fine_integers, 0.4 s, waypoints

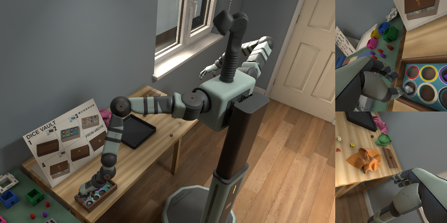R 438 -406 213, 0 2 -100, 73 68 2, 81, tips 13 -10 103, 18 89 104, 3 90 105, -11 90 102. L 219 671 73, 1 1 -100, -50 -86 -1, 22, tips 13 -22 105, 20 -56 106, 6 -57 106, -8 -35 50. Base. Camera -529 970 1194, 55 -57 -62, -67 -73 8
43823,-40613,21287,-12500,-28778,-305,8060,1253,-1035,10329,1774,8899,10427,331,8962,10528,-1054,8990,10218,21865,67128,7278,-30220,8147,-82,2174,1332,-2205,10503,1966,-5592,10598,550,-5687,10605,-817,-3493,5025,0,0,0

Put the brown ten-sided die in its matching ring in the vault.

43796,-40592,21309,-12496,-28772,-330,8060,1251,-1032,10330,1776,8897,10428,329,8961,10529,-1056,8988,10219,21877,67073,8222,-30333,8040,-30,2096,1363,-2180,10502,1963,-5568,10597,552,-5553,10536,-818,-3392,5470,12,41,0
